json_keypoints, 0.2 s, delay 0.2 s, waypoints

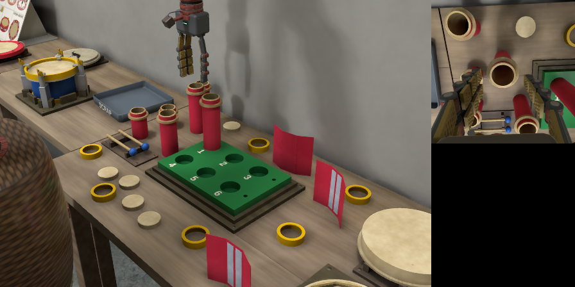R 706 287 193, 0 -1 -100, 15 -99 1, 65. Base. Camera 12 -890 732, 47 73 -50, 83 -55 -2
{"arm": {"points": [705.2, 287.5, 312.7, 699.3, 328.9, 192.5, 711.8, 244.8, 192.9]}, "base": [0.0, 0.0, 0.000]}

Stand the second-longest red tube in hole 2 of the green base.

{"arm": {"points": [705.3, 286.9, 307.1, 699.5, 328.8, 187.1, 711.8, 244.8, 187.1]}, "base": [0.3, 0.1, 0.000]}
